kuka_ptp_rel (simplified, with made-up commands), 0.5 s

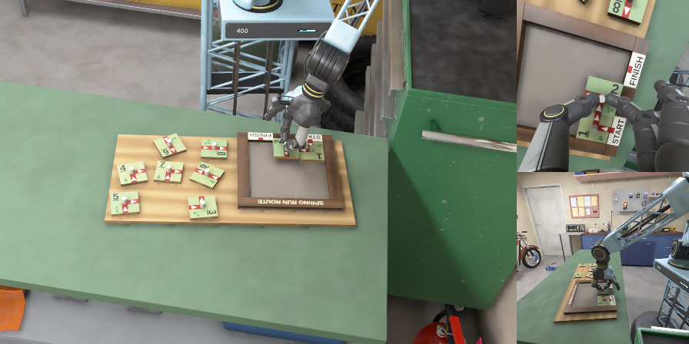R joints -61 49 -67 120 42 46 144, 602 30 66, -1 -26 -97, -99 -12 4, 8, tips 0 -18 175, 30 96 176, 0 14 178, -30 94 176. Torso joints 549. Base. Camera 1871 -282 1320, -67 13 -73, 11 99 7

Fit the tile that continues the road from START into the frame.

PTP_REL {A1 0.60, A2 0.40, A3 0.91, A4 0.24, A5 0.71, A6 -0.83, A7 -0.42}
GRIP(0.0)
